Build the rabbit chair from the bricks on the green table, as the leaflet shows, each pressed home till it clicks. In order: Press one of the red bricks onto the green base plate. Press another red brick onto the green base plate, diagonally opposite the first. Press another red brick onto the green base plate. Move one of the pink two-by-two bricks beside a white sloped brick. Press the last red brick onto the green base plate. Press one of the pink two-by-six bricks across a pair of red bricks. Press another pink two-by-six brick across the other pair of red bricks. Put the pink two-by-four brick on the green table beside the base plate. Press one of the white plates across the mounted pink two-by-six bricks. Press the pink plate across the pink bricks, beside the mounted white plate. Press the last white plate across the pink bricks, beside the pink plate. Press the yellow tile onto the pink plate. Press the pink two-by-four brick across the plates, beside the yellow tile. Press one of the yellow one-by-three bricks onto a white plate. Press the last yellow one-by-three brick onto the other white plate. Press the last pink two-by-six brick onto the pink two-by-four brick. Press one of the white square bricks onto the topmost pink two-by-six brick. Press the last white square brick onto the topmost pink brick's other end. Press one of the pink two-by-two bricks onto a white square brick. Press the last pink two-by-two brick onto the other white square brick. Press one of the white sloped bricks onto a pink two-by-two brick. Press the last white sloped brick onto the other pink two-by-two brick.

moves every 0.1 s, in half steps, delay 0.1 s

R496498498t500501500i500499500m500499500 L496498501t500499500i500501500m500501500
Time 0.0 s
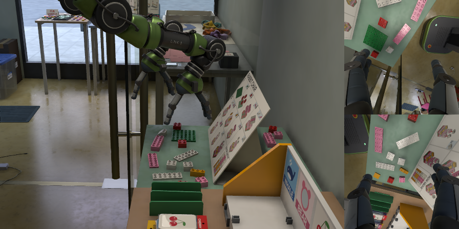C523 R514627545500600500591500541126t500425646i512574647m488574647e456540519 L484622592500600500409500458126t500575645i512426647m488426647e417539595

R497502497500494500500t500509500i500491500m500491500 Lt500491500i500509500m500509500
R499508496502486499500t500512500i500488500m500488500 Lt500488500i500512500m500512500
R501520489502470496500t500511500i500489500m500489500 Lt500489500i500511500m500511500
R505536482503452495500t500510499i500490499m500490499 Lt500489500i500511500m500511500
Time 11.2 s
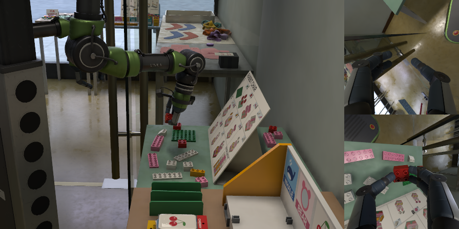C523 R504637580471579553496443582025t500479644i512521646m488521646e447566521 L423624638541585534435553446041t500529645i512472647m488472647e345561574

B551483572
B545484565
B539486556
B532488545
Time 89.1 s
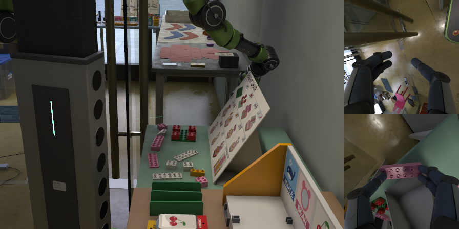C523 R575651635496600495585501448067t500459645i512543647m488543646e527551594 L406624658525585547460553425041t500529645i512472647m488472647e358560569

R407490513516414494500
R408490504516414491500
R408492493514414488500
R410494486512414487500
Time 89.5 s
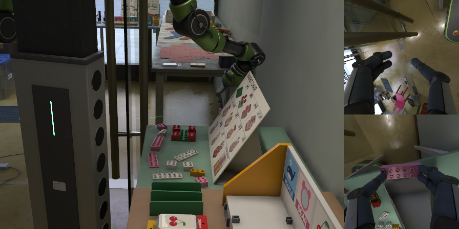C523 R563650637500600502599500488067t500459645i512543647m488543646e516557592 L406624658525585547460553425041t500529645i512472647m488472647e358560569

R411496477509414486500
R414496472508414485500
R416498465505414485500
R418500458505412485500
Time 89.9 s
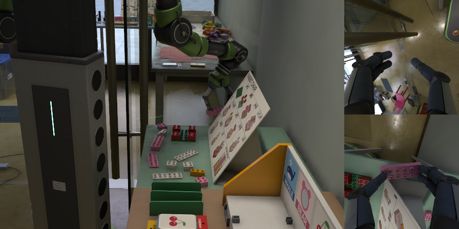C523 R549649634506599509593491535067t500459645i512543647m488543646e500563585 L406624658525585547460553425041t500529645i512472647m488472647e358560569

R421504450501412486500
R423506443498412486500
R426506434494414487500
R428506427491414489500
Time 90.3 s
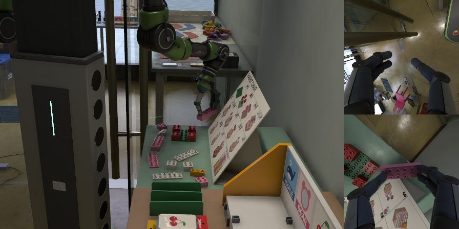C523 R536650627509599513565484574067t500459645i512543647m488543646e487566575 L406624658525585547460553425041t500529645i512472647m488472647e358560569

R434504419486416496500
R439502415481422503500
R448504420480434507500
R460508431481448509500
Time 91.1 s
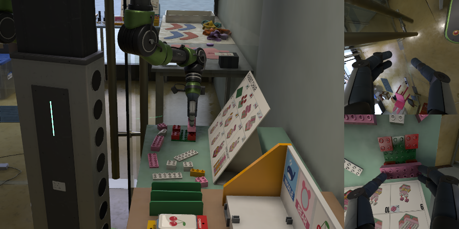C523 R521653606500600502505498600067t500459645i512543647m488543646e473566559 L405624658525585547460553425041t500529645i512472647m488472647e358560569

hold
hold
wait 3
R500502500
hold
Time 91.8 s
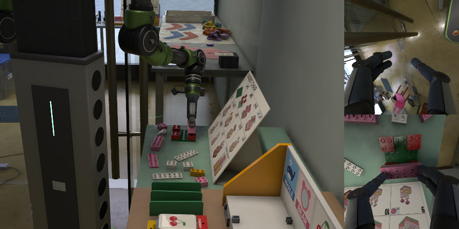C523 R521654606500600501505499600067t500459645i512543647m488543646e473566559 L405624658525585547460553425041t500529645i512472647m488472647e358560569

hold
R502500499
hold
hold
hold
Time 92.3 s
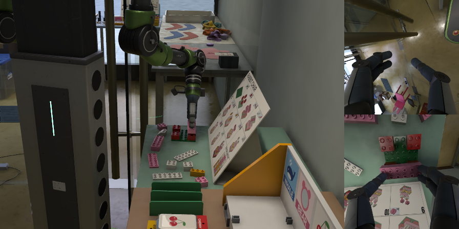C523 R521654606500600501505499600067t500459645i512543647m488543646e473566559 L406624658525585547460553425041t500529645i512472647m488472647e358560569

R500502500500504500500
R501504502500506500500
R501508502
R501508502
R500508500
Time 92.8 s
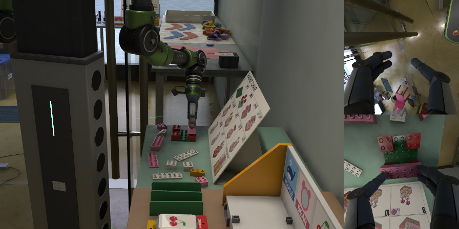C523 R522655606500600501507499600067t500459645i512543647m488543646e474566560 L405624658525585547460553425041t500529645i512472647m488472647e358560569

R501506502
hold
R501502502
R501502502
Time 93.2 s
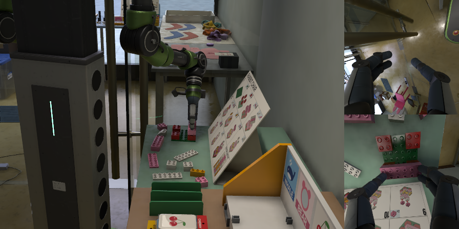C523 R522656606500600501507499600067t500459645i512543647m488543646e474566561 L406624658525585547460553425041t500529645i512472647m488472647e358560569

hold
R500512500
R497522497
R497530497
R496536495
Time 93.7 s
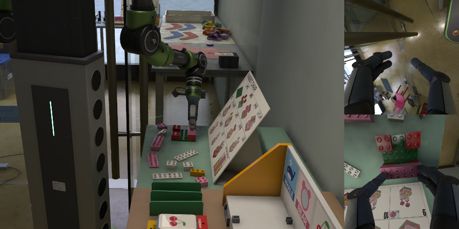C523 R522657606500600501507499600067t500459645i512543646m488543646e475566561 L405624658525585547460553425041t500529645i512472647m488472647e358560569

R497534497
R496528495
R497516497
R499504498
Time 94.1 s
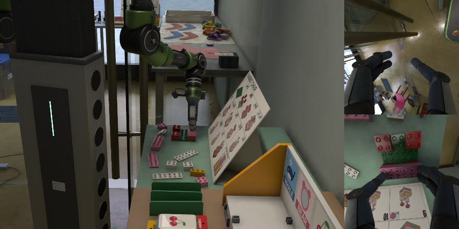C523 R522657606501600502507498600067t500459645i512543646m488543646e475566561 L405624657525585547460553425041t500529645i512472647m488472647e358560569

R499502498
hold
hold
R499502498498500501500
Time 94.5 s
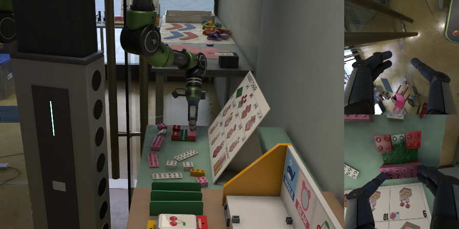C523 R522657606500600502507498600067t500459645i512543646m488543646e474566561 L406624658525585547460553425041t500529645i512472647m488472647e358560569

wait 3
R499502498t500519497i500485499m500485499
R499500498t500509499i500492500m500492500
Rt500498501i500500501m500500501
Rt500494500i500503500m500503500
R499500498t500493500i500504500m500504500
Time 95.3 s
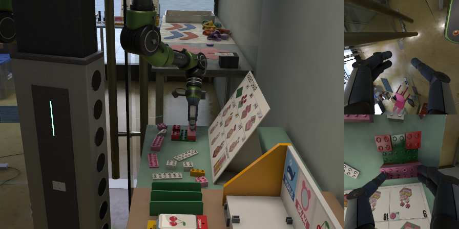C523 R522657606500600502507498600067t500459645i512543647m488543646e475566561 L405624658525585547460553425041t500529645i512472647m488472647e358560569

R499498498t500493500
R502484499i500504500m500504500
R507466502499496498500t500499500i500502500
R526444509499484496500t500501500i500500501m500500501
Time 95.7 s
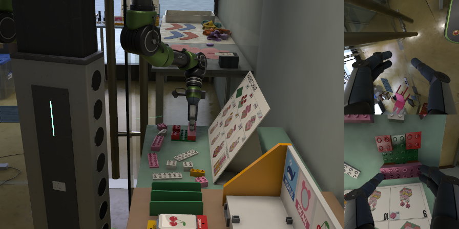C523 R522656606500600501507499600078t500452645i512547647m488547646e474566561 L406624658525585547460553425041t500529645i512472647m488472647e358560569

R547430517499470493500i500499500m500499500
R576414523498456489500
R598400526497446487500i500501500m500500499
R604386518492446488500t500501500i500499500m500499500
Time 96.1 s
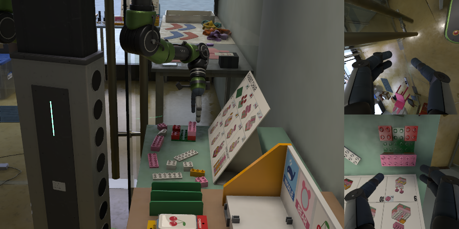C523 R528647609503600501494499600077t500452645i512546647m488546647e474566561 L405624658525585547460553425041t500529645i512472647m488472647e358560569

R603374505491452489500
R594366486491462492500
R588362470490470495500
R585362454493478498500
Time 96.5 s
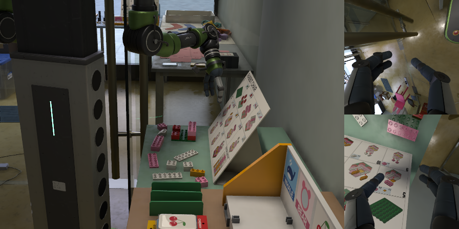C523 R547625610509600498465505594075t500453645i512546647m488546646e477567565 L406624658525585547460553425041t500529645i512472647m488472647e358560569

R583366440494484500500
R587378426497492503500
R592392414498498504500
R598414400500504506500
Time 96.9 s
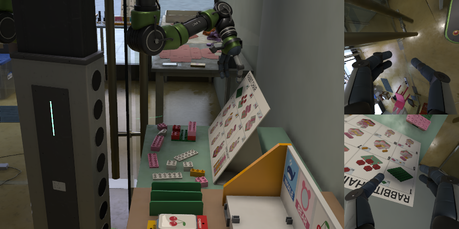C523 R560604601508600497457506590075t500453645i512546647m488545646e481567569 L405624658525585547460553425041t500529645i512472647m488472647e358560569

R606438391502508506500
R610472382504512507500
R611504378505514509500
R607538379504516510500
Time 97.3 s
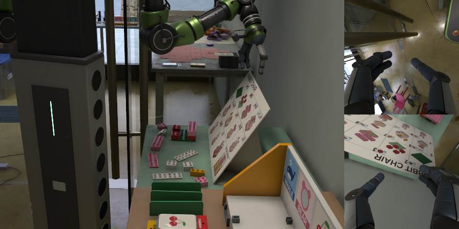C523 R575595586505600498460504592075t500453645i512546647m488545646e489566573 L406624658525585547460553425041t500529645i512472647m488472647e358560569

R600564383504516510500
R585590388502516509500
R572606394502516506500
R557622402501516504500
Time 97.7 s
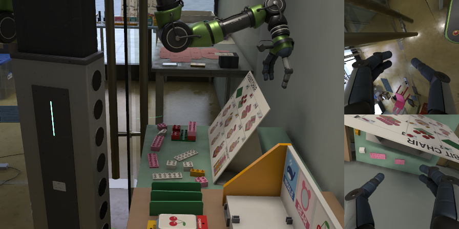C523 R592602567498600500468499595075t500453645i512546647m488545646e503564572 L406624658525585547460553425041t500529645i512472647m488472647e358560569

R547632405500514503500
R534640411500514500500
R524644415500512497500
R512648420499512496500
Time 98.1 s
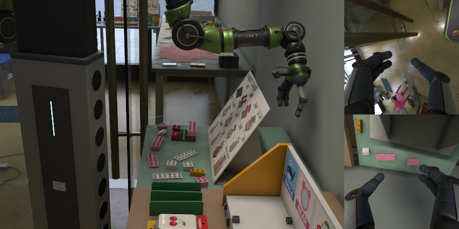C523 R601625549495600501477498597075t500453645i512546647m488545646e515561568 L406624658525585547460553425041t500529645i512472647m488472647e358560569

R503650425498512494500
R496642435499510493500
R492626446499510493500
R491598463499506493500
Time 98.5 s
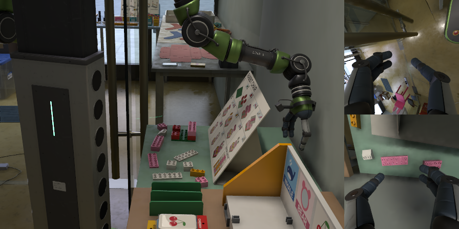C523 R603648537497600501483499598075t500453645i512546647m488545647e524556563 L406624658525585547460553425041t500529645i512472647m488472647e358560569

R493568480
R493538492
R496516498
hold
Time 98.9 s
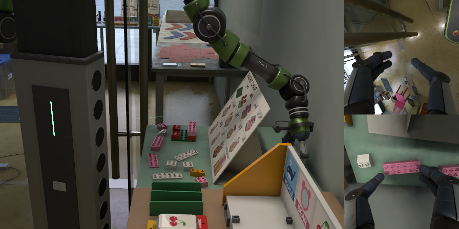C523 R602659533500600500485500599075t500453645i512546647m488545647e530553562 L406623658525585547460553425041t500529645i512472647m488472647e358560569

hold
hold
R497500500
R497506500e504504499 L497506500
R497514500e504512499 L497516500e500514500
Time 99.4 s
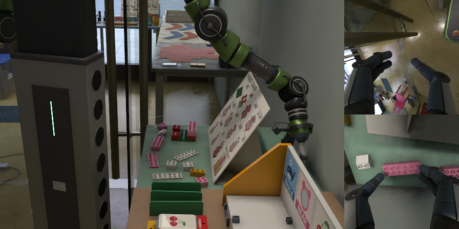C523 R602659533500600500485500599075t500453645i512546647m488545646e530552562 L406624658525585547460553425041t500529645i512472647m488472647e358560569

R497518500e503518500 L497520500e500520500
Re500516500
hold
hold
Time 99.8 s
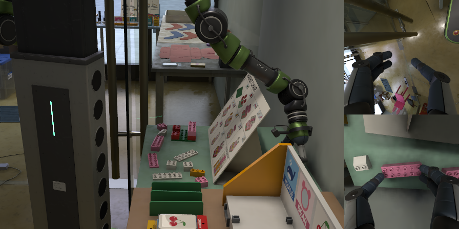C523 R602662533500600500485500599075t500453645i512546647m488545646e530555562 L406626658525585547460553425041t500529645i512472647m488472647e358562569

hold
R498504501
R498508501
R500510500
R497508500
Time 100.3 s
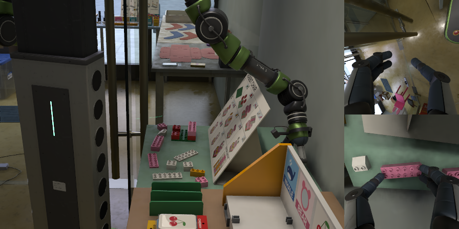C523 R602663534500600500485500599075t500453645i512546647m488545646e532554561 L406626658525585547460553425041t500529645i512472647m488472647e358562569

R499504498
hold
hold
L500500500
